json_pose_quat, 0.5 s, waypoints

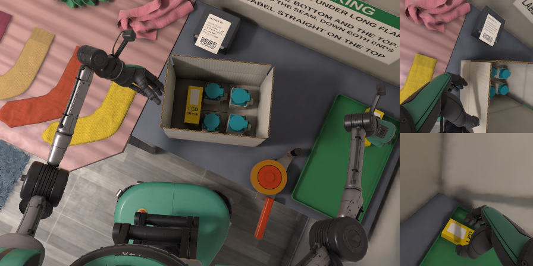R 473 -651 56, 27 -9 -96, -34 -94 -1, 58, tips 15 10 124, 21 83 125, 4 83 125, -12 84 122, -28 86 110. L 492 11 175, -57 -73 -38, -53 -3 85, 80, tips 15 1 125, 21 -94 125, 4 -94 125, -13 -95 122, -27 -96 107. Base. Camera 269 -131 1199, 12 2 -99, 8 -100 -1
{"right": {"position": [0.473, -0.651, 0.056], "rotation": [0.019, 0.975, -0.173, 0.141], "gripper": 0.058, "thumb": [0.015, 0.010, 0.124], "index": [0.021, 0.083, 0.125], "middle": [0.004, 0.083, 0.125], "ring": [-0.012, 0.084, 0.122], "little": [-0.028, 0.086, 0.110]}, "left": {"position": [0.492, 0.011, 0.175], "rotation": [0.553, 0.713, -0.425, -0.072], "gripper": 0.080, "thumb": [0.015, 0.001, 0.125], "index": [0.021, -0.094, 0.125], "middle": [0.004, -0.094, 0.125], "ring": [-0.013, -0.095, 0.122], "little": [-0.027, -0.096, 0.107]}, "base": [0.000, 0.000, 0.000]}

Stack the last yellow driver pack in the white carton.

{"right": {"position": [0.473, -0.651, 0.037], "rotation": [0.020, 0.975, -0.173, 0.141], "thumb": [0.015, 0.011, 0.124], "ring": [-0.012, 0.083, 0.122]}, "left": {"position": [0.492, 0.011, 0.174], "thumb": [0.015, 0.001, 0.124], "middle": [0.004, -0.095, 0.126]}}
